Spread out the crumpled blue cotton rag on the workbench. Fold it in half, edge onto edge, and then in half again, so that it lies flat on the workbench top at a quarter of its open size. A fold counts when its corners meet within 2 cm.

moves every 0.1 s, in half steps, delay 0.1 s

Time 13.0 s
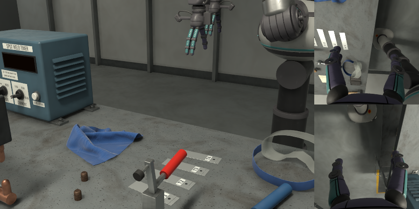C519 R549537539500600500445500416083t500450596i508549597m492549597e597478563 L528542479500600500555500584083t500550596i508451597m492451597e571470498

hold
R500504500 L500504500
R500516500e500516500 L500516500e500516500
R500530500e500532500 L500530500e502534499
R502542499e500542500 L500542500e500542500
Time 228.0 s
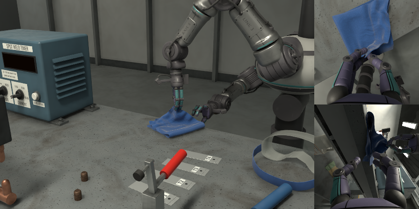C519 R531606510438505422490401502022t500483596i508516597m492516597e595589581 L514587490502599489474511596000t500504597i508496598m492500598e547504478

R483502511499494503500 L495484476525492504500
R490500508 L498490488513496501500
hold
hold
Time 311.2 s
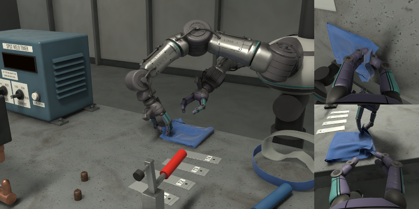C519 R524594497443545432421491560028t500480596i508519597m492519597e578566573 L505600469545589496420542543000t500504597i508497598m492497598e529537496

R497500497538470539500
R496500495538470539500
R496502495538468539500
R494504496538468539500
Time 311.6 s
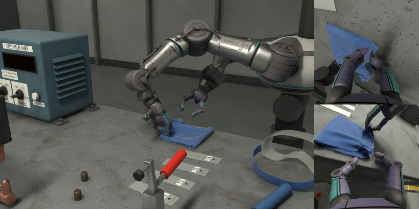C519 R523594496444548432419452533028t500480596i508519597m492519597e576558571 L505600469545589496420542543000t500504597i508497598m492497598e529537496

R493504494536466540500
R493504494536466540500e496484482
R493504494536468540500e495490481
R493504494536468540500e497484480
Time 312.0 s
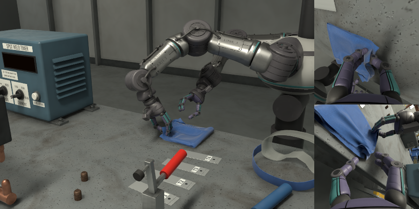C519 R522595495447550432434425496028t500480596i508519597m492519597e575552566 L505600469545589496420542543000t500504597i508497598m492497598e529536496

R494504496535468538500e497484480
R496502495531472531500
R499500496518484519500
hold
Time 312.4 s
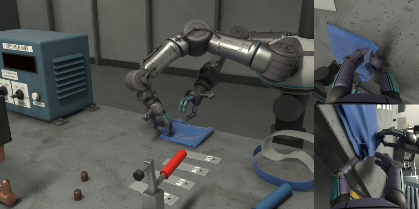C519 R521596494448553433459416465028t500480596i508519597m492519597e574548562 L505600469545589496420542543000t500504597i508497598m492497598e529537496

hold
R495500498500500500500
R489498493
R488498490
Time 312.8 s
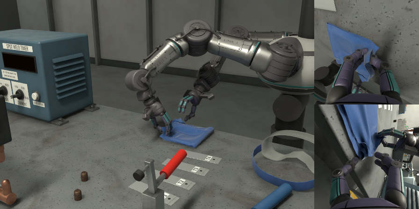C519 R520596494448553433460416464028t500480596i508519597m492519597e574548561 L505600469545589496420542543000t500504597i508497598m492497598e529537496

R490500491
R492500490501500502500e497516493
R495502491e498524501
R497506493e500520500
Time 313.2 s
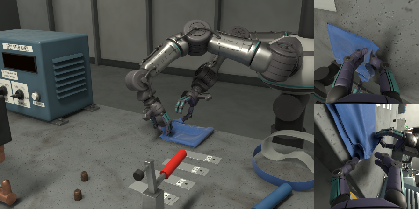C519 R518596492447553433461415464028t500480596i508519597m492519597e574548557 L505600469545589496420542543000t500504597i508497598m492497598e529536496

R498504494e497520499
R498504494e500518500
R496502495e499518496
R495502493e501518497
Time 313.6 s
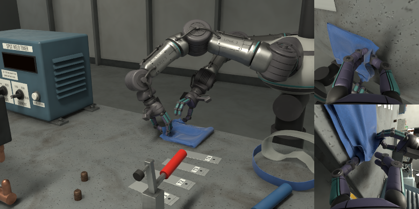C519 R517597490447553433461415464028t500480596i508519597m492519597e573553558 L505600469545589496420542543000t500504597i508497598m492497598e529536496

R497500493e499522496
R497498493e502520499
R496500495e501518497
R497500497e502512499
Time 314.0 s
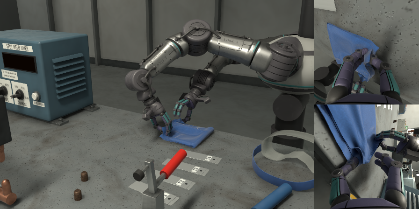C519 R516597489448553433461415464028t500480596i508519597m492519597e574557557 L505600469545589496420542543000t500504597i508497598m492497598e529536496

hold
hold
hold
R502500499498502501500t500504500i500496500m500496500
R502500499494504502500t500505500i500495500m500495500
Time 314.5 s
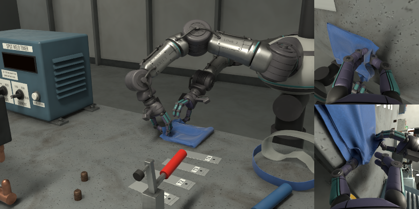C519 R516598489447553433461415464028t500480596i508519597m492519597e574558557 L505600469545589496420542543000t500504597i508497598m492497598e529536496

R501500497494502502500t500505500i500495500m500495500e501518504
R501502497495500504500t500505500i500495500m500495500e505524507
R499502498495500504500t500505500i500495500m500495500
R499500498495500504500t500505500i500495500m500495500
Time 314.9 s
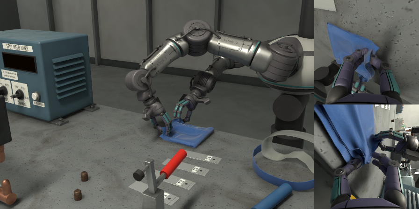C519 R516598488446549432462413467017t500485596i508514597m492514597e574562558 L505600469545589496420542543000t500504597i508497598m492497598e529536496

R499502498t500505500i500495500m500495500
Rt500505500i500495500m500495500
R502502499t500505500i500494500m500495500
Rt500505500i500494500m500495500
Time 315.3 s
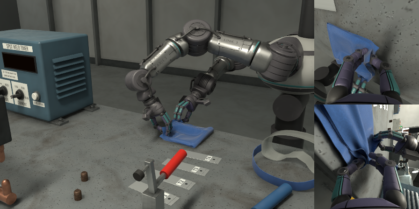C519 R516598488445547431464412469006t500491596i508508597m492509597e574563558 L505600469545589496420542543000t500504597i508497598m492497598e529536496

R502502499t500505500i500494500m500494500
R502502499t500506500i500494500m500494500
Rt500507499i500493499m500493499
Rm500492499
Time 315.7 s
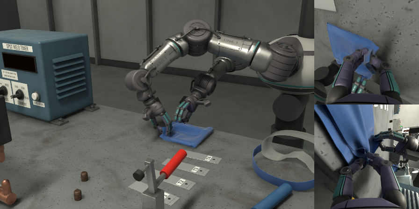C519 R516599488445547431464412469000t500494597i508505598m492505598e575564558 L505600469545589496420542543000t500504597i508497598m492497598e529536496

Rt500509496i500491496m500492497
Rt500514493i500488494m500489494
R501500502t500517491i500485493m500486493
hold
hold
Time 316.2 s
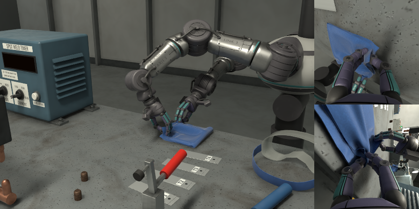C519 R516599488445547431464412469000t500495598i508503599m492504599e575564558 L505600469545589496420542543000t500504597i508497598m492497598e529536496

hold
R506490500 L506488498501500502500
R512478498501500502500m500487493 L509474495502500506500
R521466492499498503500 L515462490505500509500
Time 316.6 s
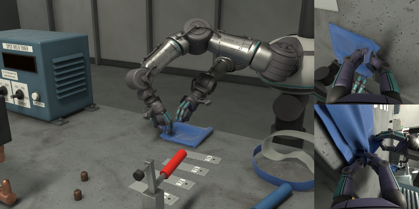C519 R517597488445547431464412469000t500494598i508503599m492503599e575564559 L506598469544590496420541543000t500504597i508497598m492497598e529535496

R528458490496498501500 L524456485507500512500
R537454484495500498500 L533450479509500518500
R543452478492500496500 L539448473510500522500
R547456472492500496500 L546454468513500523500e539438490
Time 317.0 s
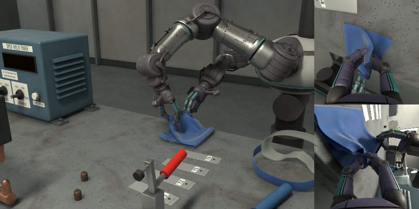C519 R524588485445545430464411471000t500494598i508503599m492503599e575564563 L511588465534594502416529545000t500503597i508497598m492497598e534524496

R550462469492500496500 L549460467514500525500
R554468467490500495500 L553466465514500527500
R555476465490500495500 L555474465515500529500
R553490465490500495500 L551486466514500525500
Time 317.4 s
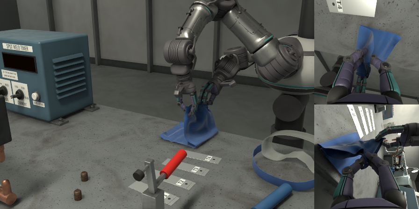C519 R535581478447542427461411478000t500495598i508503599m492503599e576566562 L522580458514598512412507547000t500503597i508497598m492497598e543511492

R546498470490500495500 L544496469511500519500
R534502477490500497500 L534502477507500512500
R523504483 L524502485503500507500
R512504491497500499500 L512502491
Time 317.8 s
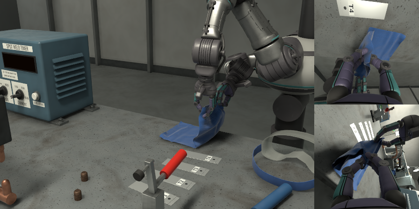C519 R544580472447538424459410484000t500495598i508503599m492503598e577572559 L531580452501598519412492547000t500503597i508497598m492497598e550503482

hold
hold
hold
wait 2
R490498508503500501500 L490500508498500494500
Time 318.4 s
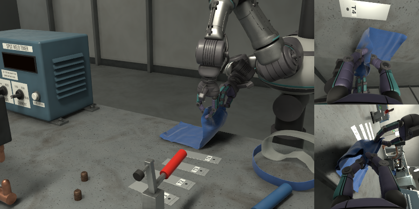C519 R544581471448538424458411485000t500495598i508503599m492503598e577573558 L531580452501598519412492547000t500503597i508497598m492497598e551502481

R480498516505500502500 L477500517494500489500
R468500523506498504500 L464500524491500482500
R463502527508498505500 L458502526489500476500
R461506527508500505500 L457510527486500475500
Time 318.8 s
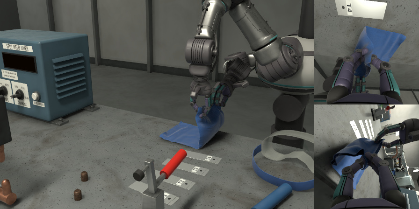C519 R540581474447539424460410481000t500495598i508503599m492503598e576570560 L527580455509598515412500547000t500503597i508497598m492497598e547505486

R464510524508500505500 L459516528486500475500
R468520523508500505500 L465522526486500475500
R470526522508500505500 L468530523486500475500
R473528519506500504500 L471532519487500477500
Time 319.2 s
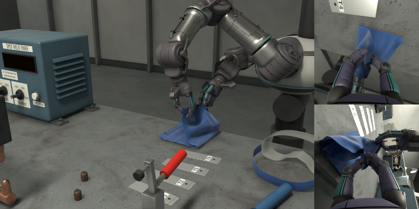C519 R532583480446542427464410475000t500495598i508503599m492503598e576566563 L518583460528596505414522546000t500503597i508497598m492497598e539516494

R476526515506500504500 L472530517490500478500
R481522513505500502500 L480522514492500484500
R486514509 L486516509494498489500
R493506505503500501500 L493508505
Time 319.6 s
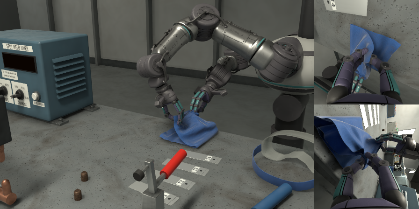C519 R526589484445544429466410471000t500495598i508503599m492503598e576566563 L512590464543590497419540543000t500503597i508497598m492497598e533527497

L499502503499500498500
R502500499
hold
hold
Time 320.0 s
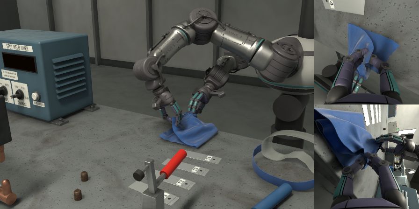C519 R526590484445544429466411470000t500495598i508503599m492503598e576566563 L512591465545589496420542542000t500503597i508497598m492497598e532528497

hold
hold
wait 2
R500500500 L500500500
R495506504 L496506501497500497500
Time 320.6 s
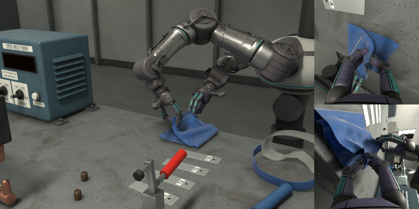C519 R526590484445544429466411471000t500495598i508503599m492503598e576566563 L512591465545589496420542543000t500503597i508497598m492497598e532528497

R492512507 L491512505495500493500
R487516511501502497500 L486516509494500489500
R483520513 L485520510493500488500
R483522513 L485522510493500488500
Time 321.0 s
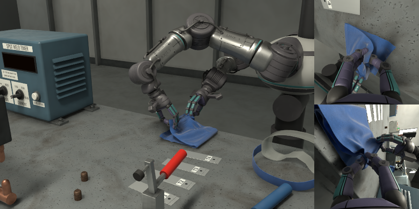C519 R523594486445545430465411470000t500495598i508503599m492503598e576566563 L509594466551586492423549541000t500503597i508497598m492497598e530534497

R487522511502502499500 L486522509494500489500
R491520510 L488520509494500489500
R492518507501500497500 L492518507497500491500
R493514505501500497500 L495514504498500494500
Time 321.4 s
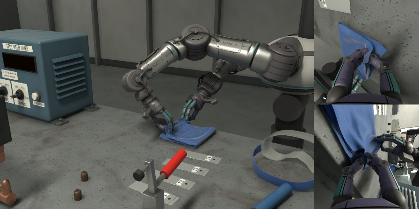C519 R521598488444546431464412470000t500495598i508503599m492503598e576566563 L507598468557581489427557539000t500503597i508497598m492497598e528540496

R497508503 L496510501499500496500
hold
hold
R500500500
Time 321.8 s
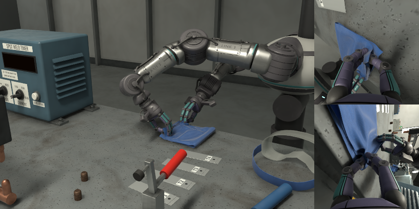C519 R520599488445547431464412470000t500495598i508503599m492503598e576566562 L506600469559580488428559538000t500503597i508497598m492497598e527543495

hold
Ri500487493
R499498498t500510494i500493495m500493495
R499496496t500499497i500504498m500503498
R497496497t500491498i500511498m500511498
R497494499t500489499i500512499m500512499
R499494498i500511500
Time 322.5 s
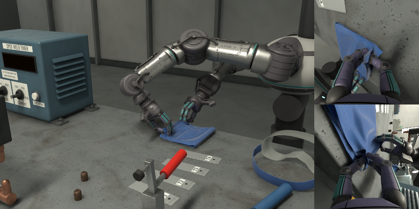C519 R520599488445547431464412470002t500493596i508506597m492506597e575565561 L506600468559580488428559538000t500503597i508497598m492497598e527543495

R499494498t500496500i500505500m500505500
R498494501m500501500
R500496504
R503498509
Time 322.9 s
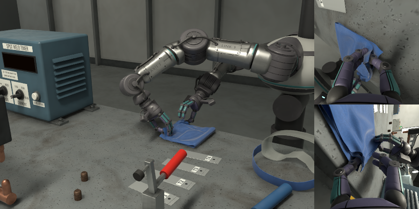C519 R519598488445547431464412470019t500484596i508515597m492515596e575564561 L506600468559580488428559538000t500503597i508497598m492497598e527543495

R507498514
R508498516
R509498518
R511498519
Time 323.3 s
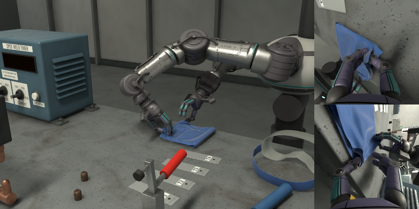C519 R520597491445547431464412470019t500484596i508515597m492515596e576565564 L506600468559580488428559538000t500503597i508497598m492497598e527543495

R512498521
R513498523
R513498523
R509498514
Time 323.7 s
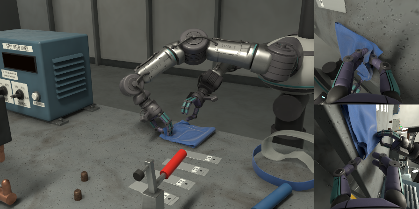C519 R523597495445547431464412470019t500484596i508515597m492515596e577565570 L506600468559580488428559538000t500503597i508497598m492497598e527543495

hold
L500500500
hold
L500500500499502503500i500513493
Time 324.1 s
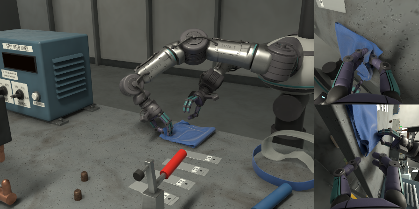C519 R524597497445547431464412470019t500484596i508515597m492515596e578566572 L506600469559580488428559538000t500503597i508497598m492497598e527543495

L502496499502504512500t500490494i500507496m500507495
L504494499504506522500t500504498i500495498m500495498
L502494499505506526500t500513499i500486499m500487499
L499496503508504527500t500516499i500485499m500486499
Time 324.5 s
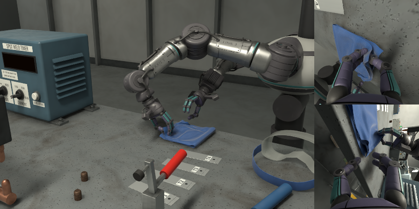C519 R524597497445547431464412470019t500484596i508515597m492515596e578566572 L506600468549586488424550542000t500505596i508495597m492495597e528539497

L497496503508504527500i500488500
L497498503506504528500t500505500i500494500
L498500505506504528500i500498500m500498500
L496500506506502528500
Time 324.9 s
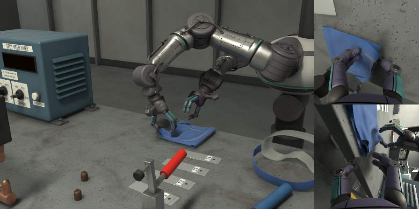C519 R524597497445547431464412470019t500484596i508515597m492515596e578566572 L505599469528596492416528547025t500518596i508482596m492483596e533530500

L493500505508502527500
L493500505508500527500e511478502
L492500507507500525500
L489500511503500520500
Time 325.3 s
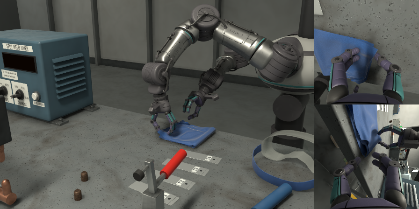C519 R524597497445547431464412470019t500484596i508515597m492515596e578566572 L503600471508600498413508548024t500518596i508482596m492483596e535525500

L486502509501500515500
L488502509503500509500
L491500505
L495498504501502502500
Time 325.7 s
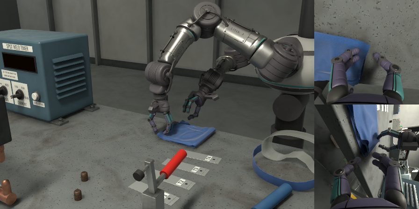C519 R524597497445547431464412470019t500484596i508515597m492515596e578566572 L501600473501600499412501548024t500518596i508482596m492483596e536524500

L499490503
L500478500
L503462497
L503452497
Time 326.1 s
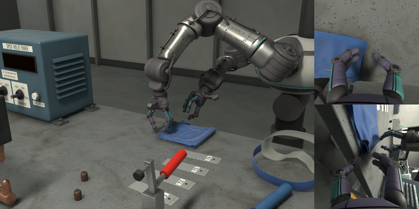C519 R524597497445547431464412470019t500484596i508515597m492515596e578566572 L500597473500600499413501549024t500518596i508482596m492483596e537523500

L504450499
L504454499
L504472499
hold
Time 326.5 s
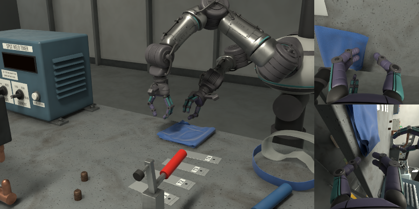C519 R524597497445547431464412470019t500484596i508515597m492515596e578566572 L501586472500600499413501549024t500518596i508482596m492483596e541517501

hold
hold
hold
R505498507 L522506507t500498500i500501500m500501500
R507498512 L545512517t500495500i500504500m500504500
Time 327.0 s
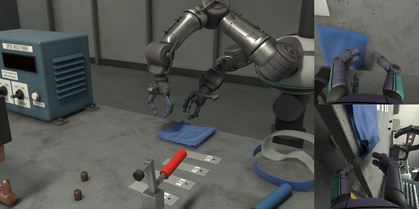C519 R524597497445547431464412470019t500484596i508515597m492515596e578566573 L503587473500600499413501549024t500518596i508482596m492483596e542517502

R510498515 L562516524i500508500
R509498514 L572518527503498501500t500495500i500504500m500504500
R507498508 L576520527t500495500i500504500m500504500
L571522525t500496500i500504500m500504500e534476506
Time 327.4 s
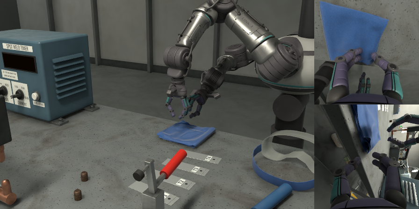C519 R526597500445547431464412470019t500484596i508515597m492515596e579566575 L516590478500600500412499548014t500512596i508488596m492487596e548513505

L556526520m500504500e519482495
L541530513t500498499i500501500m500501500
L521528511t500493497i500504498m500504498
L503522514t500499500i500501500m500502500
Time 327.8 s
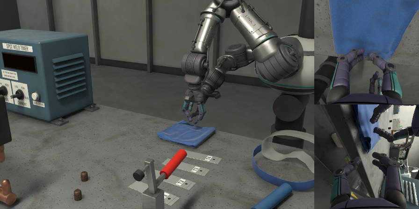C519 R526597500445547431464412470019t500484596i508515597m492515596e579566576 L527597482500600500412500548006t500508595i508491596m492490596e552510505

L492514514t500498499i500502499m500502499
L485506512t500495498i500505499m500505499
L483500511t500503501i500499501m500500501
L483500511t500504502
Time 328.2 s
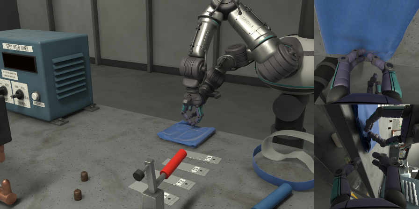C519 R526597500445547431464412470019t500484596i508515597m492515596e579566576 L525599484500600500412500548000t500504594i508494595m492494595e551512506

L485500510
L485500510e496504501
L485500510e495502498
L485500510e495502498
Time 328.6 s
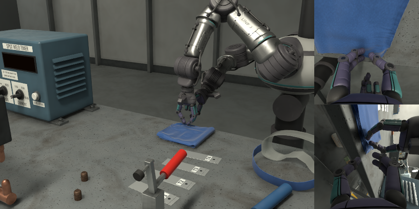C519 R526597500445547431464412470019t500484596i508515597m492515596e579566576 L521599487500600500412500548006t500509596i508492597m492492597e550513508

L485500510e496504501
L485500510
hold
L497498503
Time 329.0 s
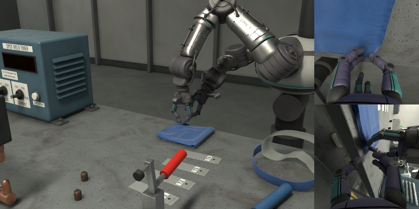C519 R526597500445547431464412470019t500484596i508515597m492515596e579566576 L518599489500600500412500548006t500509596i508492597m492492597e549515508

hold
hold
L499488498t500502500i500498500m500498500
L495474498t500505500i500495500m500494500e511486494
